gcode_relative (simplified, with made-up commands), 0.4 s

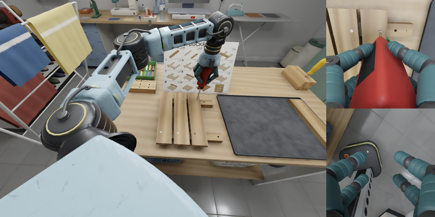R 386 -321 151, 1 1 -100, -20 -98 -1, 35, tips 18 -26 131, 19 26 131, -19 26 131, -19 -26 131. L 566 255 195, 1 -1 -100, 69 -72 2, 15, tips 22 15 128, 19 -16 129, -19 -15 128, -19 18 130. Base. Head 46 52. Camera 101 52 555, 43 45 -78, 72 -69 0

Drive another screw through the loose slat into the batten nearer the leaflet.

T1 G91 G1 X0.0 Y0.0 Z0.0 A0.0 B0.0 C0.0 S34.6
T2 G91 G1 X0.0 Y0.0 Z0.0 A0.0 B0.0 C0.0 S0.5
